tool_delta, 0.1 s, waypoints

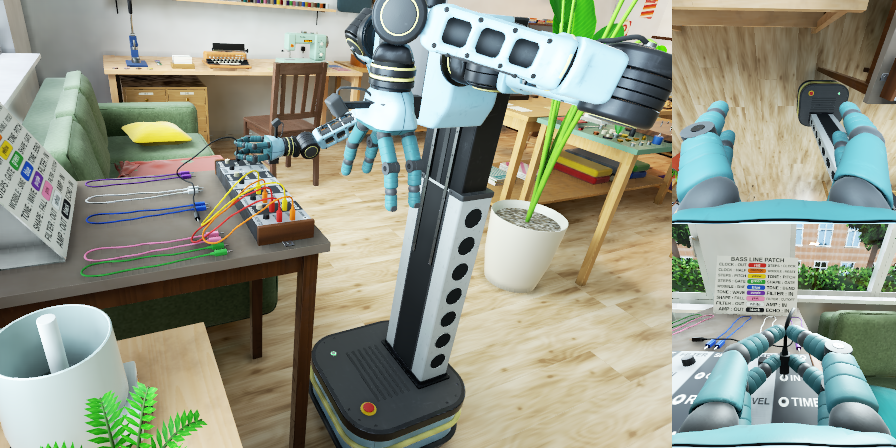R -255 430 1284, -90 -1 -44, -44 -4 90, 0, tips 19 -6 132, 19 10 132, -19 11 131, -19 -10 131. L 80 234 599, 0 100 0, -43 0 90, 112, tips 19 66 131, 19 -66 131, -19 -66 131, -19 66 131. Base. Camera 525, 4 46 89, 100 -8 0

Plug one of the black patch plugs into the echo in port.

R500502501500500501501t500524486i500466478m500469481r500530482 L500500500 B500500500
